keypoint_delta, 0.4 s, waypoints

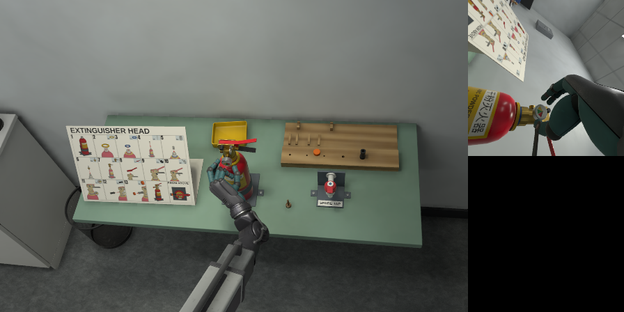R -225 1292 807, 13 0 99, -87 -47 12, 41, tips 15 20 122, 24 75 123, 6 75 123, -8 31 78, -18 32 70. Base. Camera 1557, -13 83 54, 99 15 0

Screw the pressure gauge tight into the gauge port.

R503499505507448498493554500t500499500m500501500r500500500l500500500 B500500500
